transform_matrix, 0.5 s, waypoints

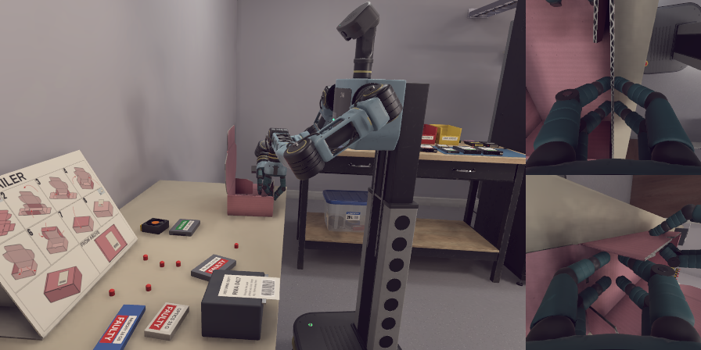R 365 -143 32, 2 79 -62, 2 62 79, 8, tips 18 -11 131, 19 13 132, -19 11 131, -19 -10 131. L 341 -24 49, 4 0 -100, -99 12 -4, 0, tips 19 5 130, 19 -7 130, -19 -7 131, -19 6 131. Base. Camera 497 1247 464, -9 -96 -25, -100 8 3
right matrix: -0.999 0.024 0.024 0.365 0.034 0.618 0.786 -0.143 0.004 0.786 -0.618 0.032; gripper: 0.008; thumb: 0.018 -0.011 0.131; index: 0.019 0.013 0.132; middle: -0.019 0.011 0.131; ring: -0.019 -0.010 0.131
left matrix: -0.123 -0.992 0.038 0.341 -0.992 0.123 -0.004 -0.024 -0.001 -0.039 -0.999 0.049; gripper: 0.000; thumb: 0.019 0.005 0.130; index: 0.019 -0.007 0.130; middle: -0.019 -0.007 0.131; ring: -0.019 0.006 0.131
base: 0.000 0.000 0.000

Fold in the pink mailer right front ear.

right matrix: -0.965 0.147 0.216 0.350 0.261 0.548 0.795 -0.272 -0.002 0.824 -0.567 0.077; gripper: 0.032; thumb: 0.018 -0.024 0.131; index: 0.019 0.025 0.131; middle: -0.019 0.025 0.131; ring: -0.019 -0.025 0.131
left matrix: -0.122 -0.992 0.035 0.341 -0.993 0.122 -0.002 -0.025 -0.002 -0.035 -0.999 0.044; thumb: 0.019 -0.014 0.120; index: 0.019 0.025 0.107; middle: -0.019 0.027 0.107; ring: -0.019 -0.026 0.108
